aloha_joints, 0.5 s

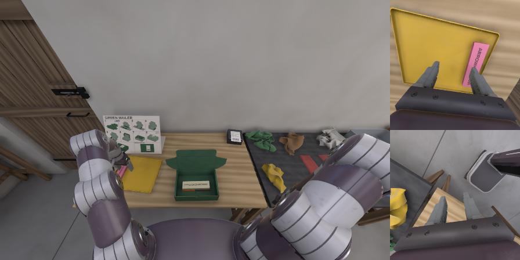R joints 56 11 34 128 1 8 -101, 194 -382 149, -1 1 -100, -71 70 1, 40. L joints 32 57 7 79 0 37 -39, 469 441 97, -1 -1 -100, 12 99 -1, 73. Torso joints 770. Base. Camera 25 -1 851, 73 -1 -69, -1 -100 0
[0.554, 0.998, 0.127, 1.372, 0.007, 0.654, -0.683, 0.78, 0.971, 0.196, 0.589, 2.231, 0.009, 0.134, -1.769, 0.43, 0.770, 0.000, 0.000, 0.000]

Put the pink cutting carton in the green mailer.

[0.630, 1.227, 0.005, 1.031, 0.002, 0.877, -0.737, 0.78, 0.972, 0.196, 0.589, 2.232, 0.006, 0.133, -1.767, 0.43, 0.770, 0.000, 0.000, 0.000]
